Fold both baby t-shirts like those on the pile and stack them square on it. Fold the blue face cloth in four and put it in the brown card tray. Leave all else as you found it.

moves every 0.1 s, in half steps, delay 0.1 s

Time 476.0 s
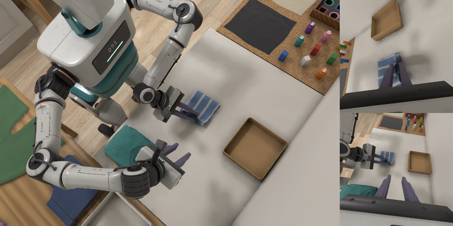C569 R489712294536582544577500437039e395681278 L500758339565576493443542430020e497685404

L483500480
L484500482
L489500486
L494498490498500501504
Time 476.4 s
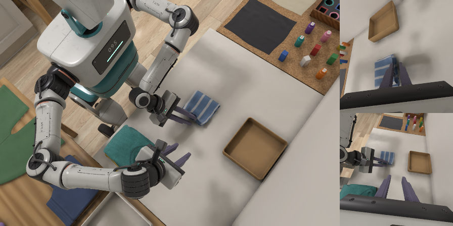C569 R489712294536582544577500437039e395681278 L497758335565576493443542430020e494686400

L497492495493500504500
L497486499487500510507
L501474502484500512500e524478535
L501464502484500512503e524474539
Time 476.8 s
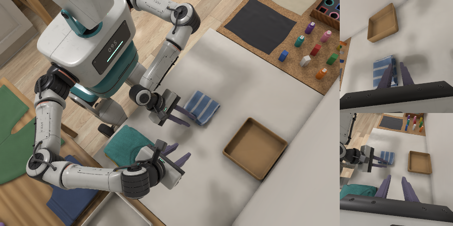C569 R489712294536582544577500437039e395681278 L496756334561579488441535427027e495686402

L501458502485500514500e525480541
L504458502487500513500e524486539
L504474502493500507500
hold
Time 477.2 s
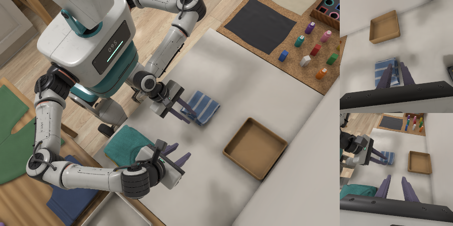C569 R489712294536582544577500437039e395681278 L497747335553582479438521424030e501681410

hold
L500500500
L501502502497500499506
L503510505493500500500
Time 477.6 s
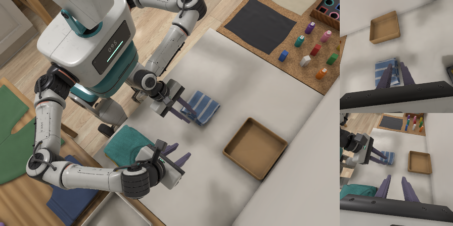C569 R489712294536582544577500437039e395681278 L497747334553582479438521424030e501681411

L509520511488502500511
L512524512486502500500
L509524511485502498511
L507522507486502497500
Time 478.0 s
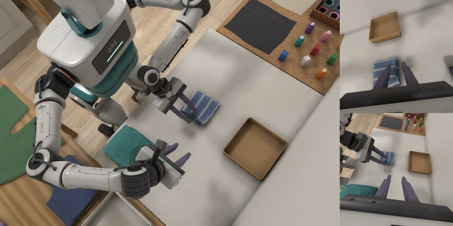C569 R489712294536582544577500437039e395681278 L498751336553580472437515423041e505683416

L506520506487500498500
L505520504493500500500
L502520503
L502520503
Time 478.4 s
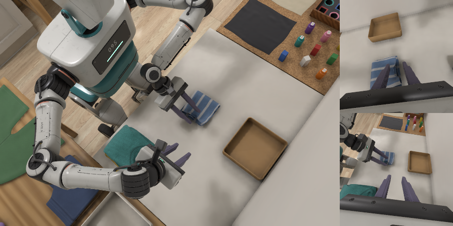C569 R489712294536582544577500437039e395681278 L500756338554576465437509423046e507686420

L502520503500500500500
L501520502
L500518500
hold
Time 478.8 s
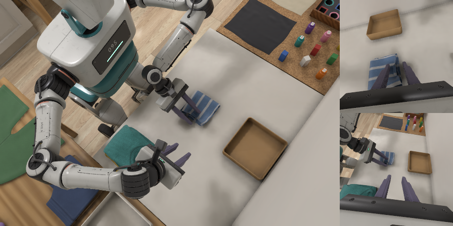C569 R489712294536582544577500437039e395681278 L500760338554576465437509423046e508689420

hold
hold
L503502501500500500495
L505502504500500500490
L506502506
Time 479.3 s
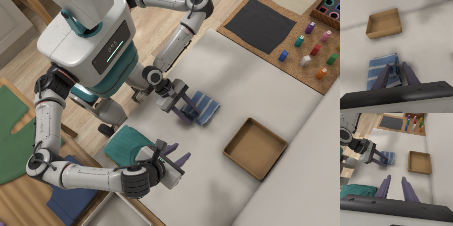C569 R489712294536582544577500437039e395681278 L500761338554576464437509423046e508690419

L506502506500500500485
L506502506
L503502505500500500496
L503502505
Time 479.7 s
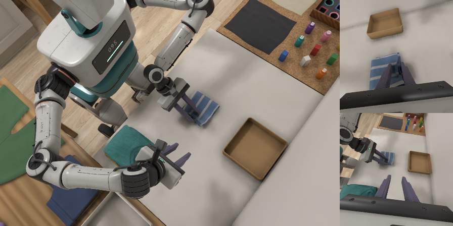C569 R489712294536582544577500437039e395681278 L501761339554576464437508423032e509690421

L503502505500500500495
L505502504
L504502502500500500495
L502502503
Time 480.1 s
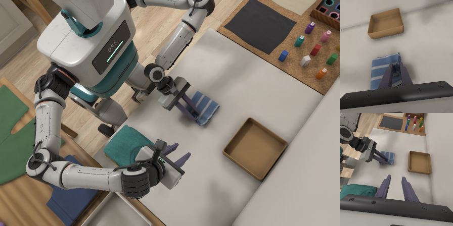C569 R489712294536582544577500437039e395681278 L502761340554576464437508423018e509690422

L503504505501498502494
hold
L502504503503500501496
L502504503
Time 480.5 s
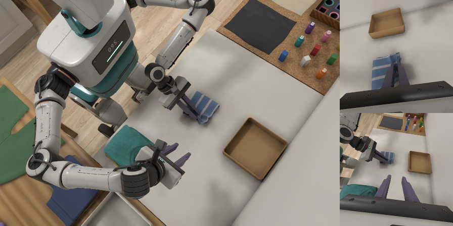C569 R489712294536582544577500437039e395681278 L502761341554576464437508423008e510690423

L502504503500500500497
L502504503
L501504502501500502505
hold
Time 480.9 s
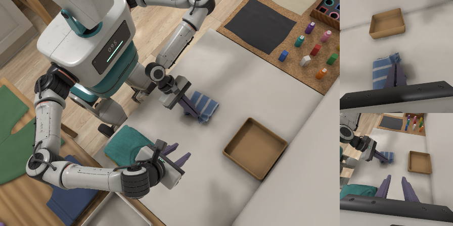C569 R489712294536582544577500437039e395681278 L503761341554576464437509423004e510689423

hold
L500500500500500500500
hold
hold
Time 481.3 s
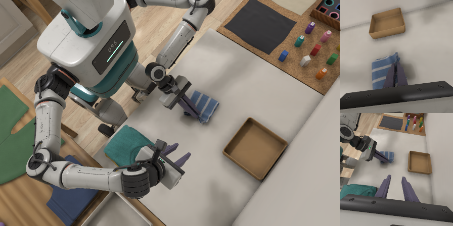C569 R489712294536582544577500437039e395681278 L503761341554576464437509423007e510689424

hold
hold
L500500500500500500495
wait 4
L501496502
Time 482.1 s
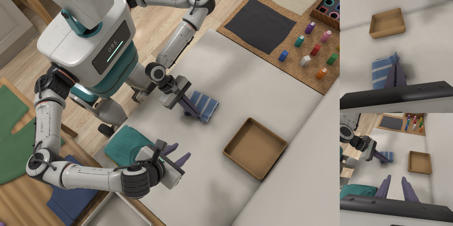C569 R489712294536582544577500437039e395681278 L503761341554576464437509423004e510689424

L501488502
L504478502
L506470506
L507464507
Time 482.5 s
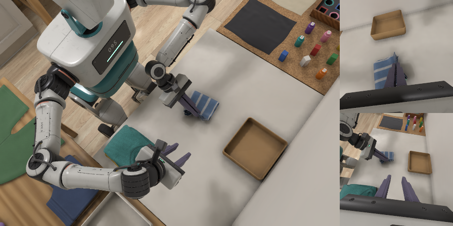C569 R489712294536582544577500437039e395681278 L503758342554576464437509423004e510688425

L507462507
L507464507501500502500
L510466508498500504500
L509466511495500503500
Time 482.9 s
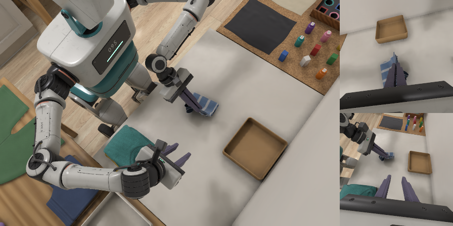C569 R489712294536582544577500437039e395681278 L505749344553577464437508423004e510684428

L509464511495500503500
L509464511497500502500
L512464512495500503500
L513462513496500505500e501484532
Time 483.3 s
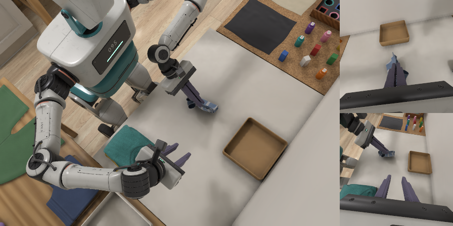C569 R489712294536582544577500437039e395681278 L507741346551577461437504423004e512681435

L513462513496500505500e499480533
L508474509
hold
hold
